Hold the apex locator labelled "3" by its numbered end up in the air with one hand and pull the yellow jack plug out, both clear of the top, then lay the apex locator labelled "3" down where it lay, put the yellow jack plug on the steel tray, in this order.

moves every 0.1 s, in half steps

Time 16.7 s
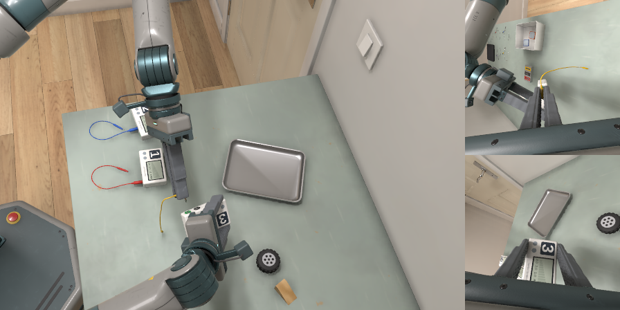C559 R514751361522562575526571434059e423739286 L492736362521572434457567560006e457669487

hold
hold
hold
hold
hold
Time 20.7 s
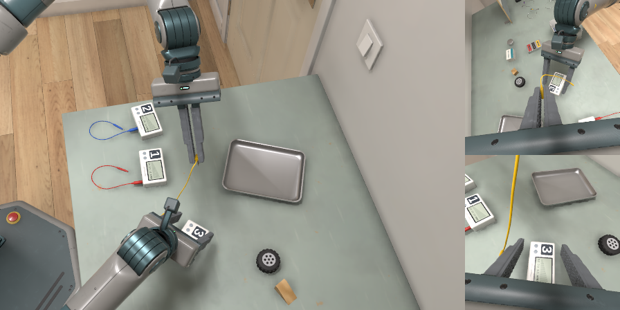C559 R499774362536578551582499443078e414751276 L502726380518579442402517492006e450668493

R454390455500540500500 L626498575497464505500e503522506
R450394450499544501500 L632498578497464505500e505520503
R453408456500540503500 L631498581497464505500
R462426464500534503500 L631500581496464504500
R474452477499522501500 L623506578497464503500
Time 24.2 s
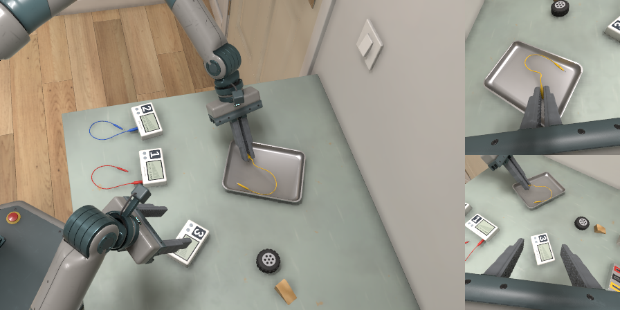C559 R489753352548579538562500421078e414745269 L533782414532581451411507454006e455682493

hold
hold
hold
hold
hold
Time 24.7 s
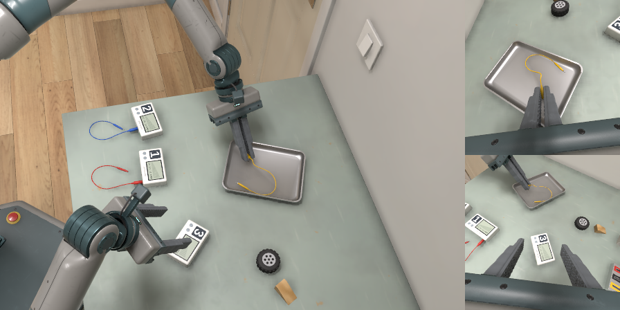C559 R489753352548579538562500421078e414745269 L533782414532581451411507454006e455682493

hold
hold
hold
hold
hold
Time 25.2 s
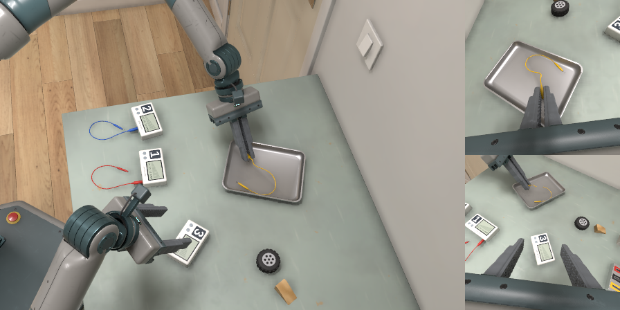C559 R489753352548579538562500421078e414745269 L533782414532581451411507454006e455682493

hold
hold
hold
hold
L496496498500500500518
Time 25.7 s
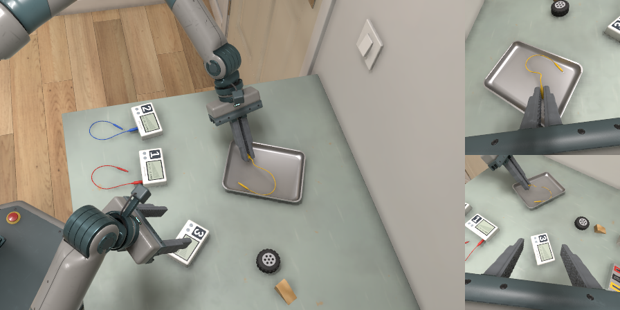C559 R489753352548579538562500421078e414745269 L533782414532581451411507454006e455682493

hold
hold
hold
L497496500
L496490501
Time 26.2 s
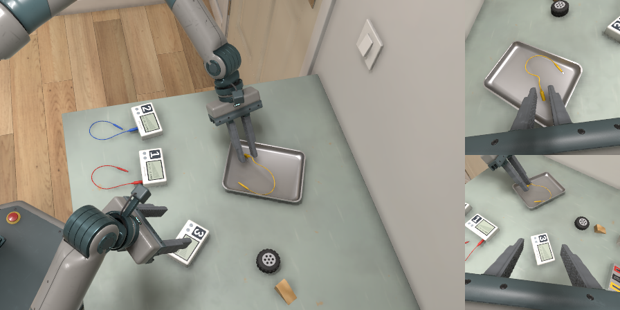C559 R489753352548579538562500421078e414745269 L533782414531581451411506454024e455682493

L496478501
L491456508
L488432513
L482406524
L474390531
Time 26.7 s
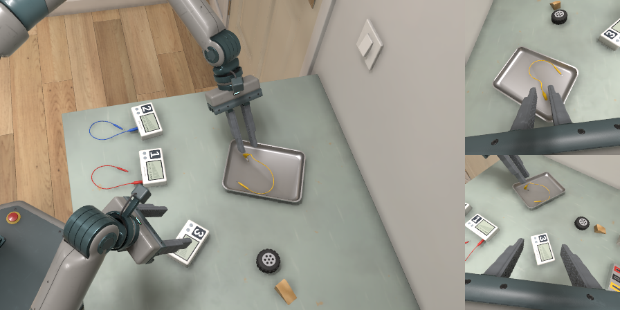C559 R489753352548579538562500421078e414745269 L532771417532581451411507454024e450681498

L473390535
L473400532
L479424527
L483450517
L490474509
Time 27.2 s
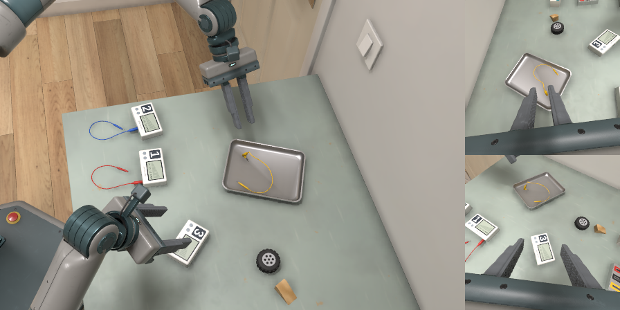C559 R489753352548579538562500421078e414745269 L528755423532581451411507454024e439688507

L493488504
hold
hold
hold
hold
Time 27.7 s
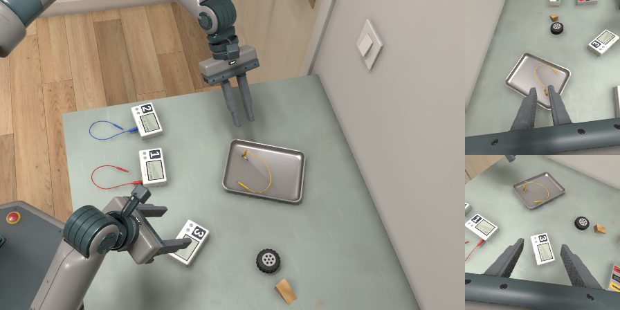C559 R489753352548579538562500421078e414745269 L528754423531581451411506454024e439689507

hold
hold
L496496501
hold
hold
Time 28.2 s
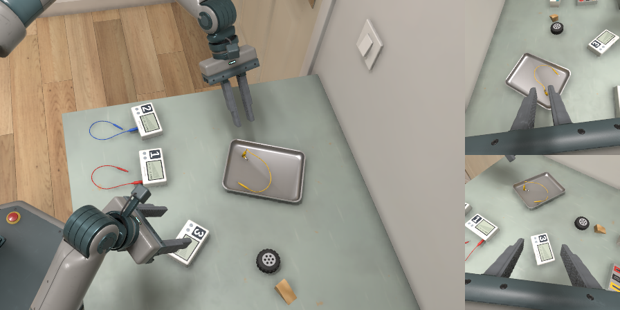C559 R489753352548579538562500421078e414745269 L528754423531581451411506454024e439689507

hold
hold
hold
hold
hold
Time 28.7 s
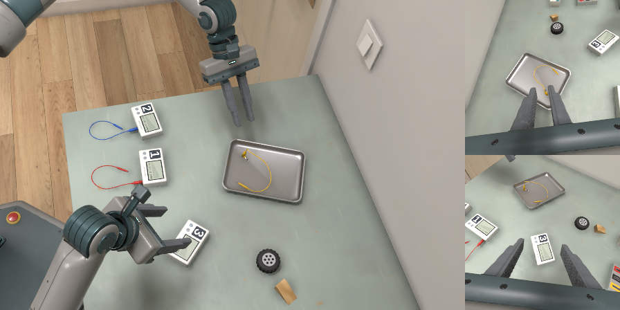C559 R489753352548579538562500421078e414745269 L528754423531581451411506454024e439689507

hold
hold
hold
hold
hold
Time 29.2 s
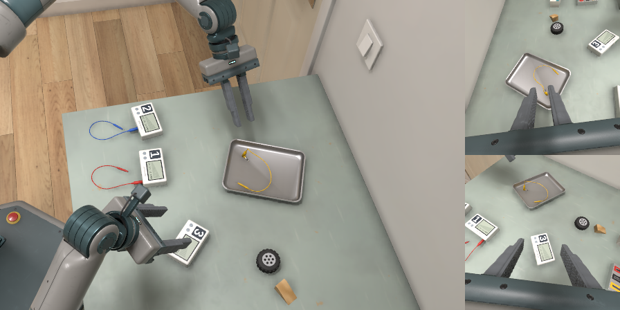C559 R489753352548579538562500421078e414745269 L528754423531581451411506454024e439689507

hold
hold
hold
hold
hold
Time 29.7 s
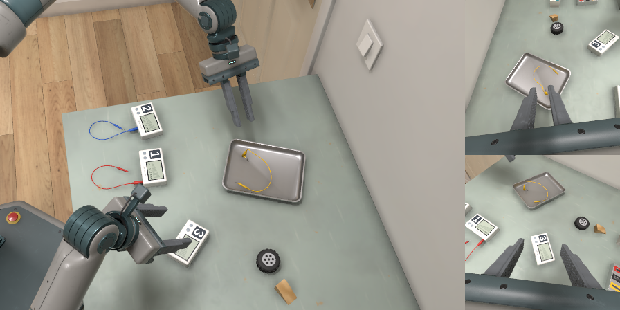C559 R489753352548579538562500421078e414745269 L528754423531581451411506454024e439689507

done
